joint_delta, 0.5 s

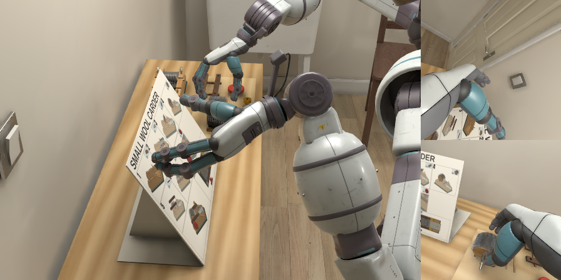R joints 135 32 -95 115 69 -53 76, 674 134 114, -15 33 -93, 91 41 0, 68, tips 21 14 153, 30 102 154, 5 102 155. L joints 13 57 71 140 38 -96 139, 470 671 353, 98 13 -15, 18 -92 36, 119, tips 21 13 152, 30 -130 154, 6 -130 154. Torso joints 289. Base. Camera -31 1420 923, 41 -73 -55, -87 -50 0

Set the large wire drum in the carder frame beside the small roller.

R489492489501474507517500t500500500i500501500m500499500 L499499499500499501500500 T501 B500500500
